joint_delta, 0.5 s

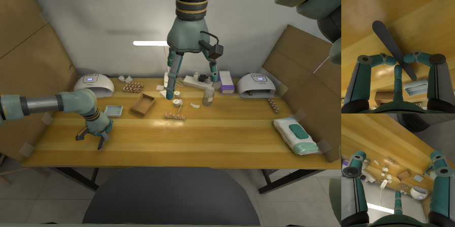R joints 112 18 -85 98 -110 122 130, 438 -35 376, 0 0 -100, 0 100 0, 142, tips 0 -82 147, 71 41 147, -71 41 147. L joints 81 53 -110 102 100 -77 -10, 459 313 22, 1 0 -100, -9 100 0, 17, tips 0 22 133, 10 -7 131, -13 -7 131. Torso joints 353. Camera 102 2 632, 63 0 -78, 1 -100 0

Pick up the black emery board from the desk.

R500500500499500500499500 L561542528572338535564497t500496498i501503500m499501500
